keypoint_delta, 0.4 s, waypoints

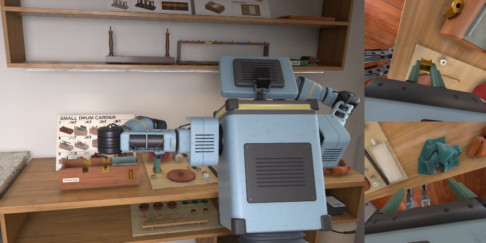R 490 374 1509, 0 100 0, 99 0 11, 110. L -108 570 1368, 0 100 0, -38 0 93, 25. Base. Camera 654, 1 24 97, 100 -2 0

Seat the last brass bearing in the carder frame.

R500500500 L400421486513499477491499522 B500500500
